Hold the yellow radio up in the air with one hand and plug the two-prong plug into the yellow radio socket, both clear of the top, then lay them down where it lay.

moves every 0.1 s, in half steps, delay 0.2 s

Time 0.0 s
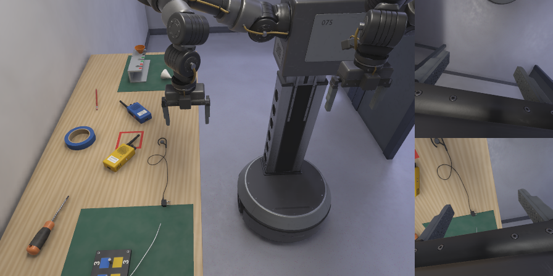C544 R484655421500600500600500503110e462570476 L595628401500600500600500503110e650540438

hold
R500504500 L500504500
R500514500e500516500 L500514500e500516500
R500528500e500530500 L500530500e500532500
R500542500e500540500 L500542500e500540500
R500552500e499546497 L500552500e500544496
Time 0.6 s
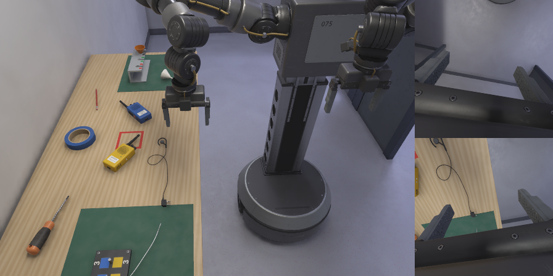C544 R484658421500600500600500503110e462572476 L595630401500600500600500503110e650542438

R500548500e499544497 L502548501e502544496
R502542501e500542500 L502542501e501542498
R502538501e500540500 L500538500e499540502
R502538501e500540500 L500538500e499540502
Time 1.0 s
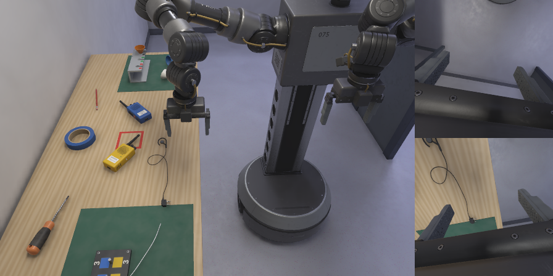C544 R484668421500600500600500503110e462581476 L595641401500600500600500503110e650551437

R500540500e500542500 L500540500e500540500
R500540500e500540500 L500540500e500538500
R500538500e500538500 L502538501e500538500
R500536500e500538500 L502536501e502538501
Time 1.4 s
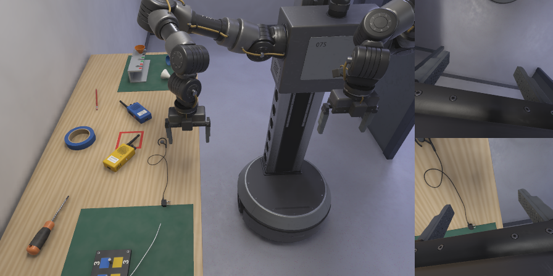C544 R484677421500600500600500503110e462590476 L595650401500600500600500503110e650560437

R502532501e502536501 L502532501e501538503
R502522501e503530504 L500522500e499532506
L500510500
hold
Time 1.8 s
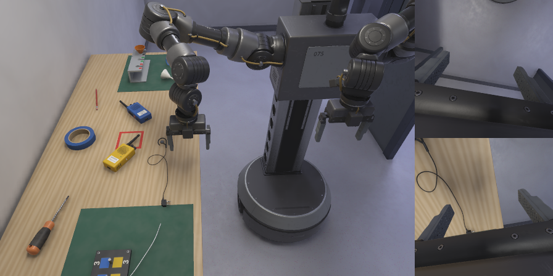C544 R484685421500600500600500503110e462599476 L595657401500600500600500503110e650568437

hold
hold
R500502500
R496502494500500500460 L497502501502496501460
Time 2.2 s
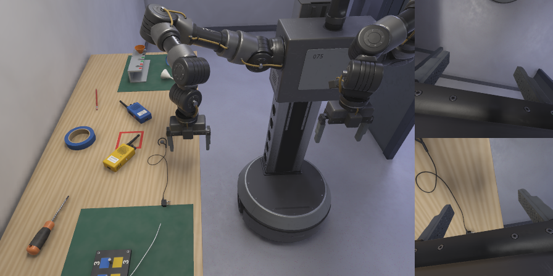C544 R484685421500600500600500503110e463600476 L595658401500600500600500503110e650570438

R484506477500500500460e516476481 L491504509509486504460
R471510455500500500460e524470463 L482510514518472509460
R457514433503498499500 L475516519527458513460
R449518418 L468518520533452514460
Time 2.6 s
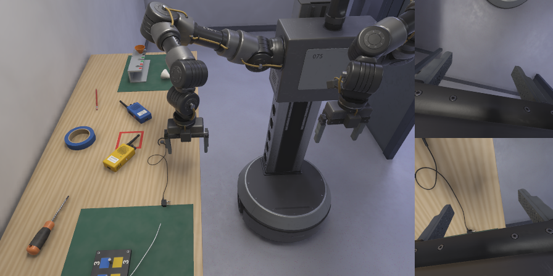C544 R482686418500600500600500503110e464598474 L593658403498600504599502510094e650571437

R444520413499498502500 L463516522536448513460
R443522415497498501460 L460514523539446512472
R445522420497496501460 L461514526539448512500
R451524430496496503460 L461514521539450512500
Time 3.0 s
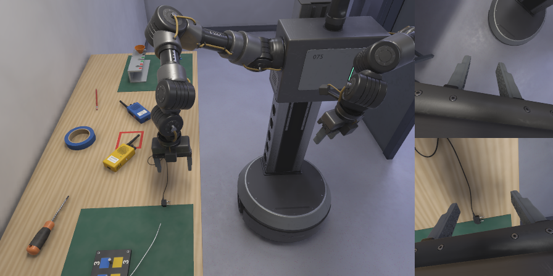C544 R471690400501600502600499504080e470596459 L586662407483595525588504547037e656581426

R468534451496498503472 L460512519540448510500
R484542477497500501500 L458510518542450509500
R495540493 L458510518542450509500
R498532499 L456510517541450506500
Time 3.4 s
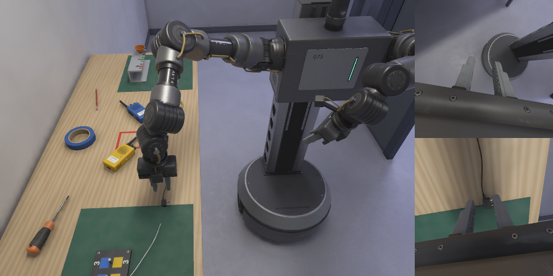C544 R462697387500600501600500507030e476601445 L577665412462583541564491577030e663597414

R500516500 L458508513543452507500
L459508511543454507500
L458508509544452506500
L458508509546452506500
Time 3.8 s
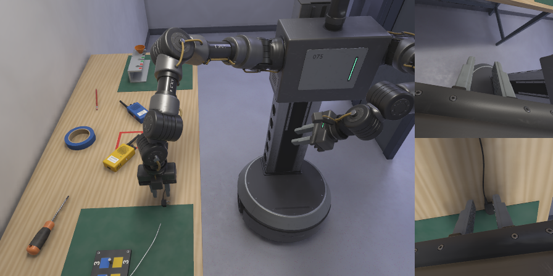C544 R462702387500600500600500506030e476605443 L568667415441566547534467588030e669618406

L458506509546454506500
L459508507544454506500
L460508505544454506500
L460508505547454505500
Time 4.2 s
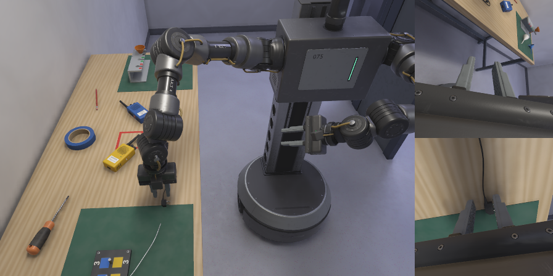C544 R462702387500600500600500506030e475605443 L558669416423547542505438579030e673640404

L461508503548454505500
L462508502548454507500
L462508502546454506500
L463508502547456505500
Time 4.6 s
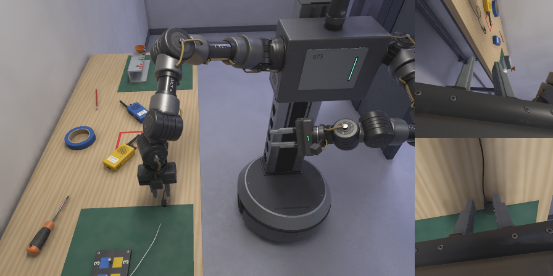C544 R462702387500600500600500506030e475605443 L549670417409531526485415550030e674659406

L464508501545458504500
L467510500540462504500
L469508501529474505500
L473506500514486502500
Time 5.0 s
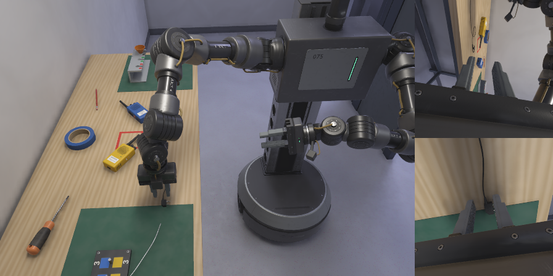C544 R462702387500600500600500506030e475605443 L541672417403523505478403512030e669675412

L485504499506494501500
hold
R502500501
L502498501
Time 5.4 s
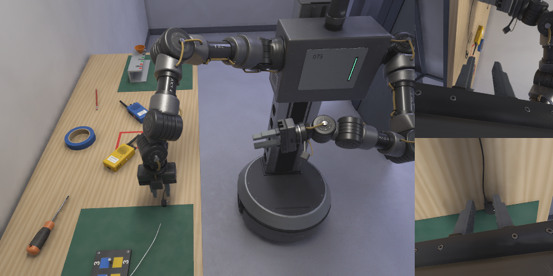C544 R462702387500600500600500506030e475605443 L537674417402521497479402499030e664681415

hold
hold
R502502501
R503506504500502500500
R503510504500504500500
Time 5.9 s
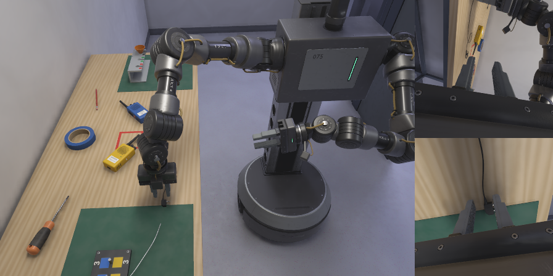C544 R462702387500600500600500506030e475605443 L537673417402521498479402499030e664681415

R501510503
R500510500
R500512500
R502512501
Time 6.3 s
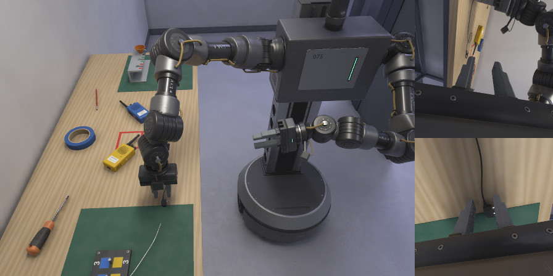C544 R462704387500600500600500504030e475606443 L537673417402521498479402499030e664681415

R502510501
R500510500
R500510500
R500510500
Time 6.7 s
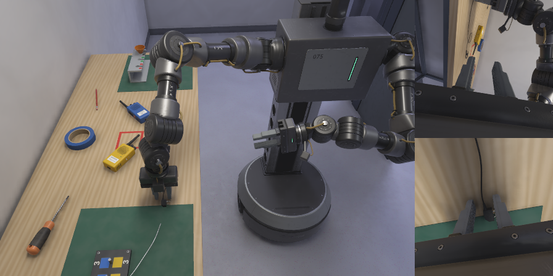C544 R462707387500600500600500505030e475607443 L537673417402521498479402499030e664681415

R500500500
hold
hold
hold
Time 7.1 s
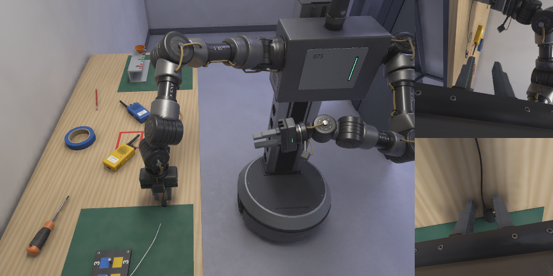C544 R462707388500600500600500505030e475608443 L537673417402521498479402499030e664681415

hold
hold
R502498496500498500470
R501498494
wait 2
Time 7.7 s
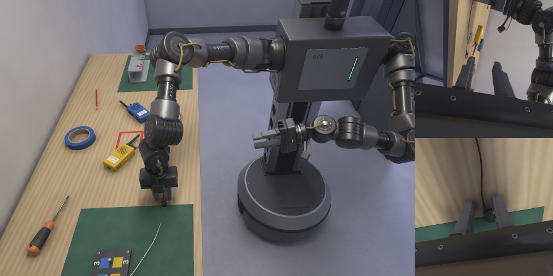C544 R462707387500600500600500505030e475608442 L537673417402521498479402499030e664681415

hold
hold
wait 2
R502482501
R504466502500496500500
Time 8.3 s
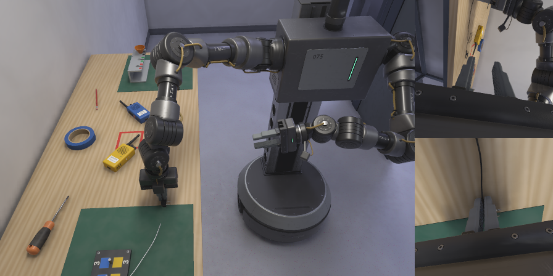C544 R462707387500600500600500505004e475608442 L537673417402521498479402499030e664681415

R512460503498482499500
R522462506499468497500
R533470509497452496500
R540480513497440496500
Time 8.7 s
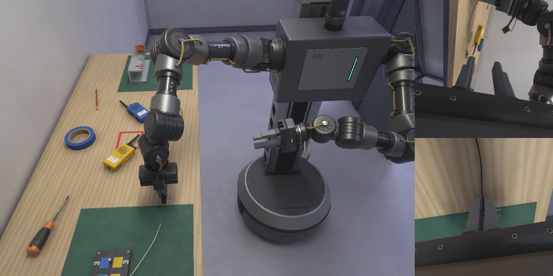C544 R463701387500600499599500511005e475604444 L537673417402521498479402499030e664681415

R544484514497434496500
R547482514495432496500
R546482515495434497500
R546482515495434497500
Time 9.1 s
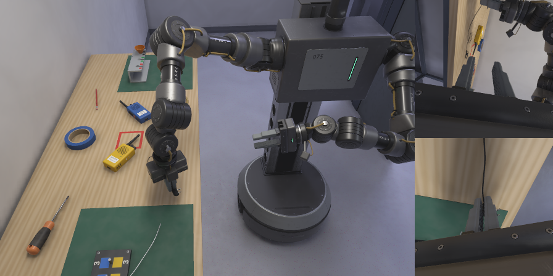C544 R471696389503600498586498552004e476598448 L537673417402521498479402499030e664681415

R546482515495434497500
R548482516495434497500
R547484518493434497500
R545484517493434497500
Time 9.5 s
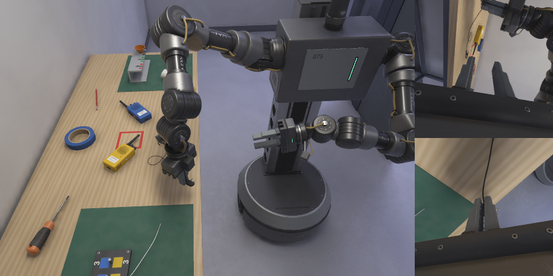C544 R481693393507600496550500587004e476592452 L537673417402521498479402499030e664681415

R545482517493432497500
R545482517495434497500
R547484518493434497500
R547482518493434497500
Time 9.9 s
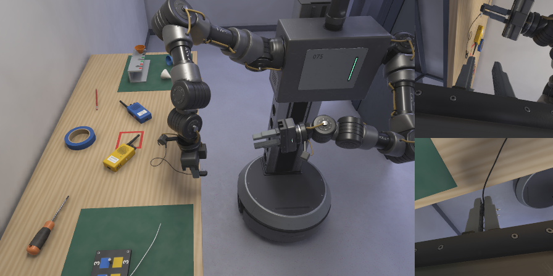C544 R491689397511599495501505600004e477588456 L537673417402521498479402499030e664681415

R547482518492434498500
R547482518492432498500
R546484520490434497500 L494500499
R546484520491434496500 L487502500
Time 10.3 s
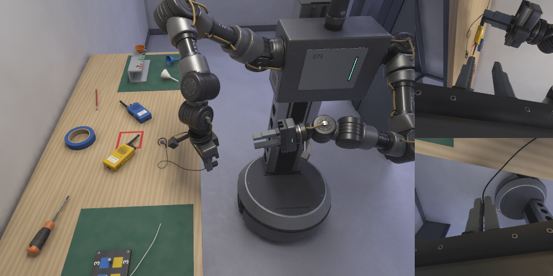C544 R501685401515599496453510587004e480583458 L537673417402521498479402499030e664681415

R543484521493434497500e505490509 L478504500
R544482519490434497500e498498508 L473506500
R544482519490434497500e501494507 L473506500
R541484520490436497500 L475506501
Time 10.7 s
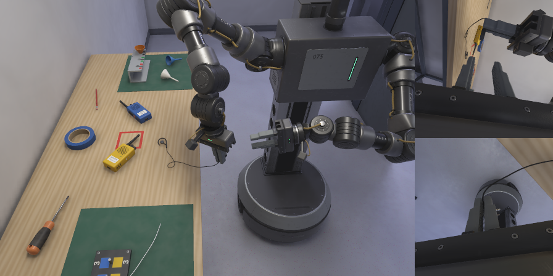C544 R511682405518598498417516553004e482580459 L534674417402521498479402499030e661681416

R538486518492444498500 L478504500
R529490514494458499500e493506501 L484502501
R514494507496476498500e486514502 L492502498
Re493508501
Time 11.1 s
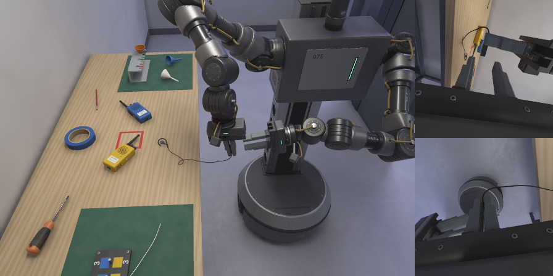C544 R520678409520598500402520508004e483577461 L528675417402521498479402499030e656681417

hold
hold
hold
hold
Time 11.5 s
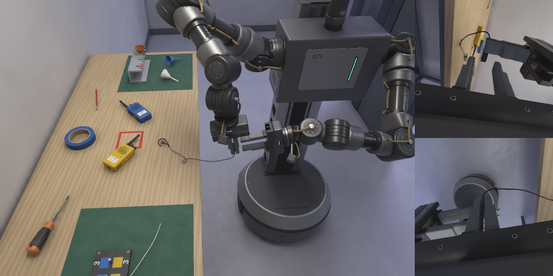C544 R522678410521598500402521497004e481579461 L527676417402521498479402499030e655681417

hold
L489502499498500499500
L480504499495502496500
L474504499
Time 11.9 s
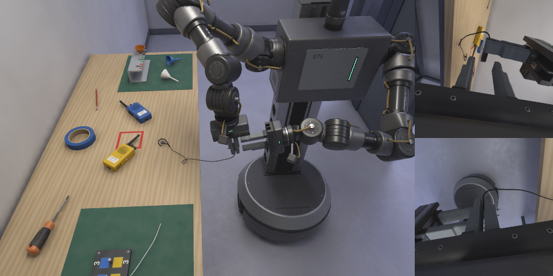C544 R522678410521598500402521497004e481579461 L527675417402521498479402499030e655681417

L474506499499502497500
L478506500
L485504499
L491502500
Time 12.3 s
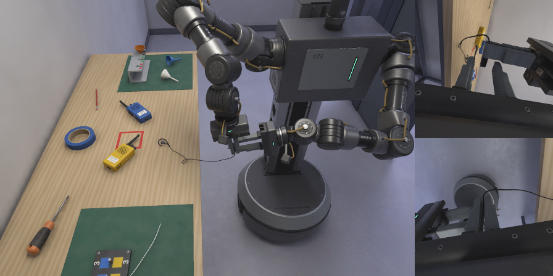C544 R522678410521598500402521497004e481579461 L522676416403523499477403502030e650678417

hold
hold
hold
L502500501500500500470
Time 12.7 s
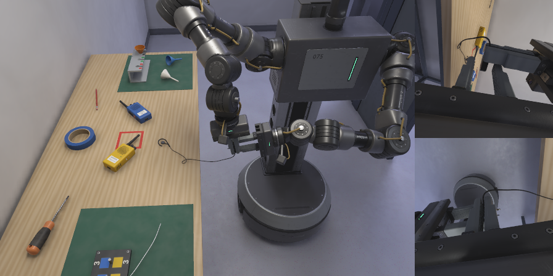C544 R522678410521598500402521497004e481579461 L520677416403523499477403502030e648678418

hold
hold
L500498500
hold
hold
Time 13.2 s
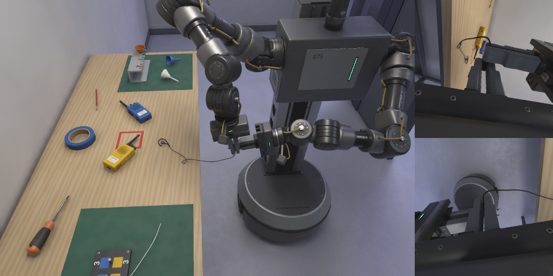C544 R522678410521598500402521497004e481579461 L520677416403523499477403502009e648678418

R502500501
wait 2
R502500501500500500540
R502500501500500500540
R502500501500500500540
R502500501500500500540
R502500501500500500540
R500500500500500500540
R500500500500500500540
R500500500500500500540
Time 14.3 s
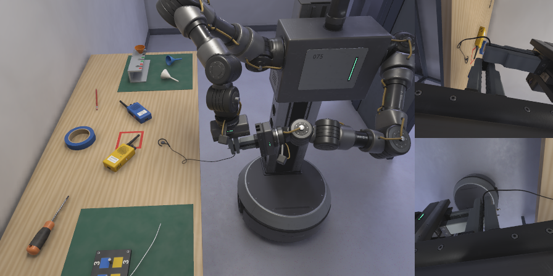C544 R522678410521598500402521497005e481579461 L520677416403523499477403502008e648678418

R502500501500500500540
R502498501500500500535
R500498500
hold
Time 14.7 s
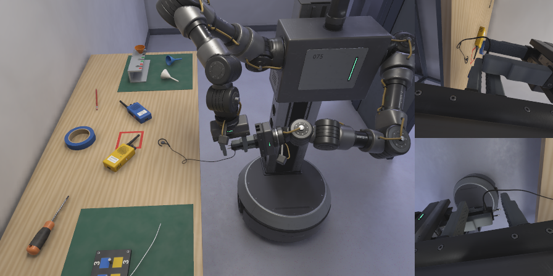C544 R522678410521598501402521497063e481579461 L520677416403523499477403502008e648678418

R500500500
hold
R500492500
R496478500
R481470502500502500500
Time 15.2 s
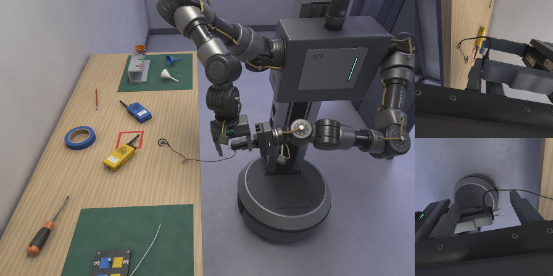C544 R522678410521598501402521497084e482579461 L520677416403523499477403502008e648678418

R459472507501506503500
R432484512503512504500
R408500516505516504500
R395512521505518504500
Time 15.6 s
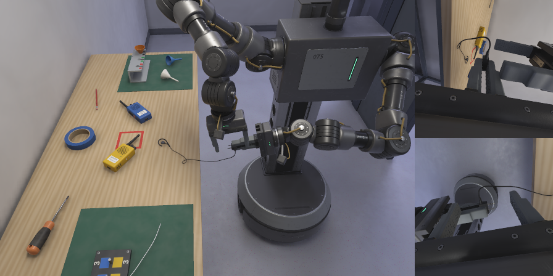C544 R517672411520598500402520499084e481577466 L520677416403523499477403502008e648678418

R394516527505518507500
R394518531505518509500
R394518531505518509500
R393518533504518506500
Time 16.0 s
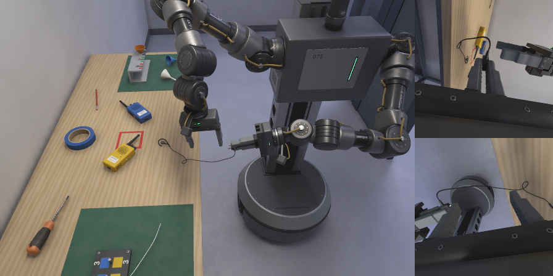C544 R496674415517599501402517513084e475581474 L519677416403523499477403502008e648678418

R392520535503518508500
R394520536503518508500
R394518536503518508500
R394518536502518510500
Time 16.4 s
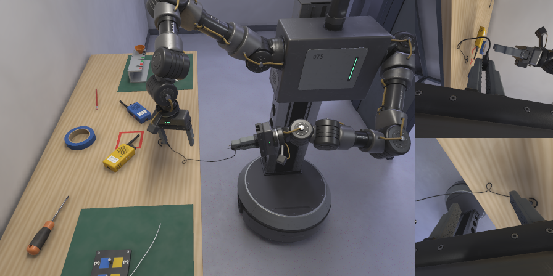C544 R473678422513599501404512526084e470585480 L520677416403523499477403502008e648678418

R394520536502518510500
R393520538502518510500
R395518538500518509500
R400520537499518511500
